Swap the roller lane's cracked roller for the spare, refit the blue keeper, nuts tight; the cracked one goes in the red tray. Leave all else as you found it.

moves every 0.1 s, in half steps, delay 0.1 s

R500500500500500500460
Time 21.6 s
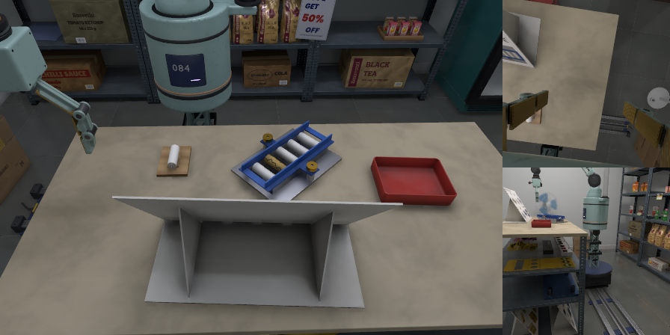C546 R394620378500600500400500497176e413434435

R507500504500504500460
R518502507500508500460
R538502514500516500500
R560504522500528500460
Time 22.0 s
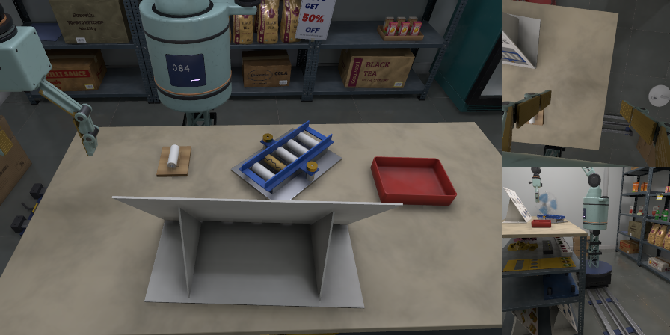C546 R398620380500600500400500504152e415433436

R581504532500538500460
R592504536500542500460
R598504539501544498460
R600506540500546497460
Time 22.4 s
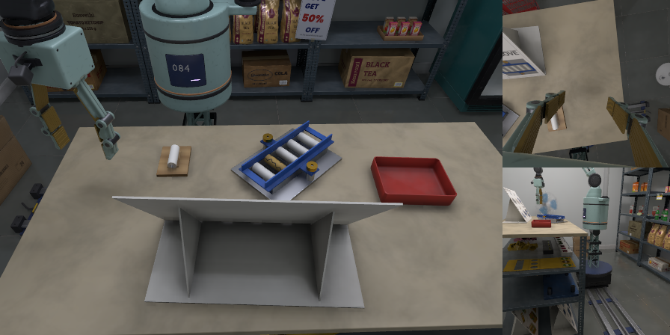C546 R417621387499600499406499534094e427430437

R600506540500546497460
R600506540503546497460
R600504540503546497470
R600506540501546496500
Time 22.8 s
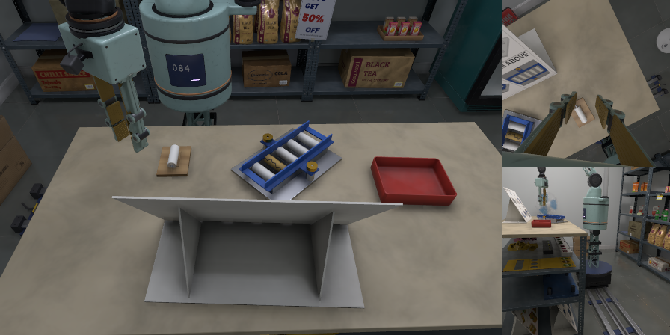C546 R438622396498600499424499565037e442427438

R600506540501546496500
R600506540501546496500
R601506538501546496500
R601506541501548496500
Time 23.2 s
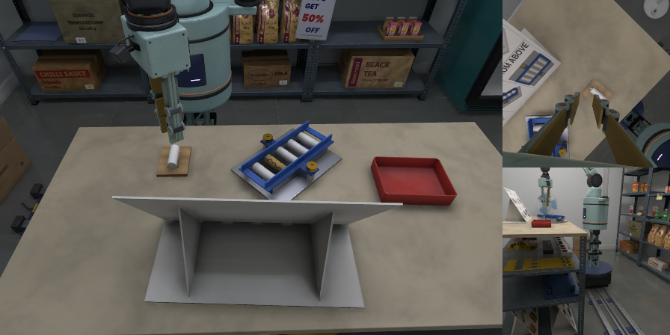C546 R460623404498600499451500587035e457426440

R601506538502546494500
R600506540502546494500
R600506540501546496500
R601506538501546496500
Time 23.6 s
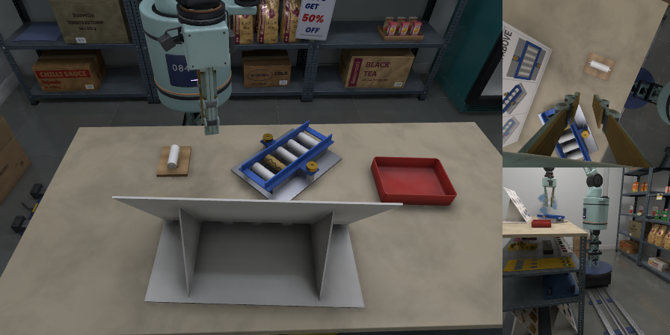C546 R481625413498600499484501599035e474426444

R601506538501546496500
R601506541502546494500
R595510539502542494500
R585514533501536496500
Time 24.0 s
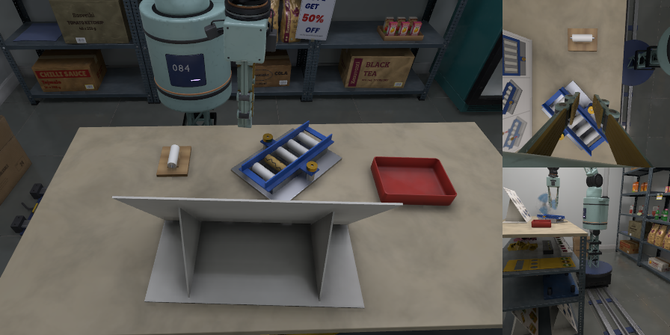C546 R502626421498600499516501599035e490428449

R562518523501524496500
R534522513
R512518505504502495500
hold
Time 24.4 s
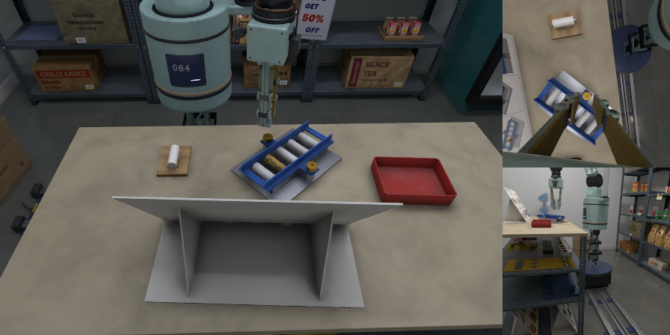C546 R511630425499600500527501596035e498431448

hold
hold
hold
R500510500
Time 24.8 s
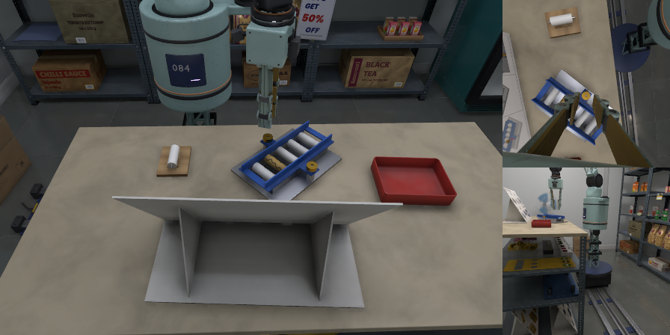C546 R511630425500600500527500596035e497431448

R503520500
R505536497
R507546498
R504548498
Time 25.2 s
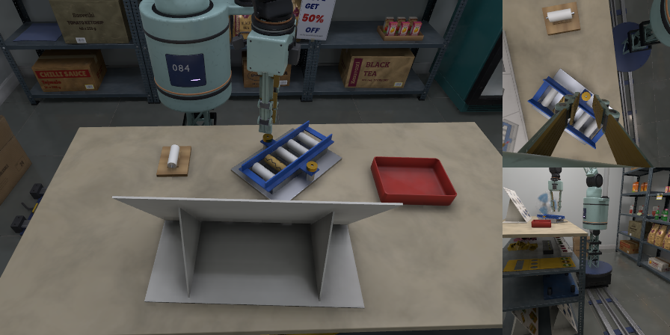C546 R512637424500600501527500596035e501437442

R503542500
R502530501
R500522500
R500510500
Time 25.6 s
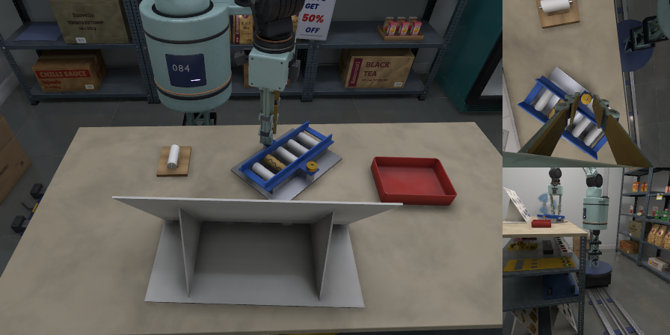C546 R512644424500600501527500596035e505443437

hold
hold
hold
R500500500500500500484
hold
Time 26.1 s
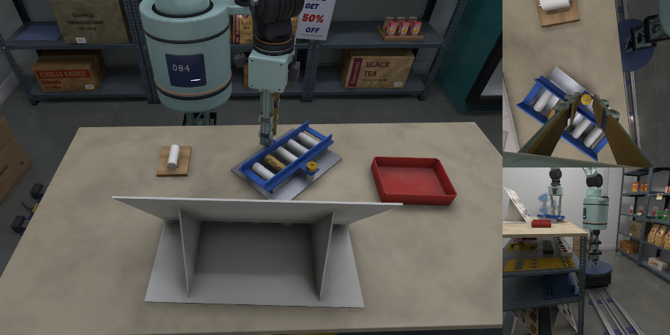C546 R512645424500600500527500596035e505443436

hold
hold
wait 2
R500500500500500500490
hold
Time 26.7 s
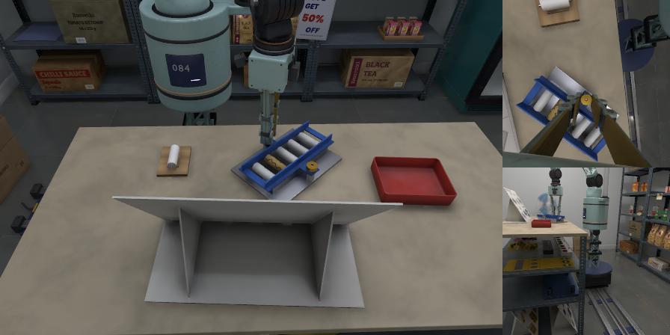C546 R512645424500600500527500596027e505443436

hold
hold
hold
R500500500500466500500
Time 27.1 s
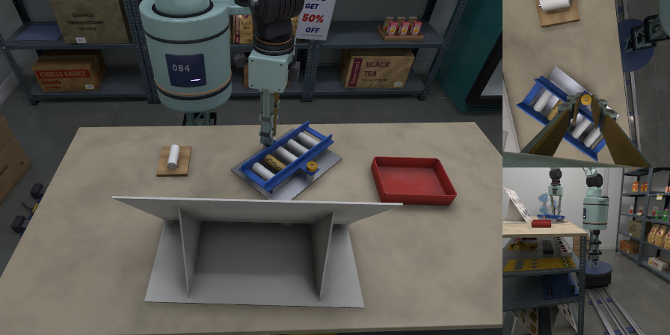C546 R512645424500600500527500596027e505443436

R500500500500432500500
R500500500500420500500
R500500500500420500500
R498500499500420500500
